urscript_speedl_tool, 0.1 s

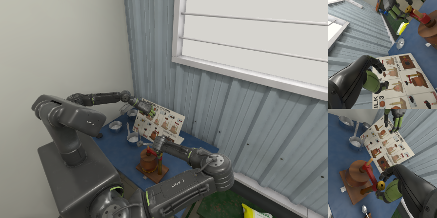R -10 744 593, 1 100 -1, 8 1 100, 35, tips 15 22 124, 24 72 126, 6 72 125, -10 40 63, -22 39 57. L -86 681 876, 33 87 38, -88 13 46, 32, tips 15 -23 124, 23 -70 125, 7 -70 126, -10 -40 66, -22 -39 60. Base. Camera 961, 1 58 81, 100 -2 0

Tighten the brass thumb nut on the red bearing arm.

speedl(in_tool([0.001, 0.004, -0.002, 0.00, -0.02, -1.18]), a=5) # right
rq_move(164) # right
set_thumb([0.000, 0.000, 0.000]) # right
set_index([0.000, 0.000, 0.000]) # right
set_middle([0.000, 0.000, 0.000]) # right
set_ring([0.000, 0.000, 0.000]) # right
set_little([0.000, 0.000, 0.000]) # right
speedl(in_tool([0.000, 0.000, 0.000, 0.00, 0.00, 0.00]), a=5) # left
rq_move(171) # left
set_thumb([0.000, 0.000, 0.000]) # left
set_index([0.000, 0.000, 0.000]) # left
set_middle([0.000, 0.000, 0.000]) # left
set_ring([0.000, 0.000, 0.000]) # left
set_little([0.000, 0.000, 0.000]) # left
set_base([0.000, 0.000, 0.00])
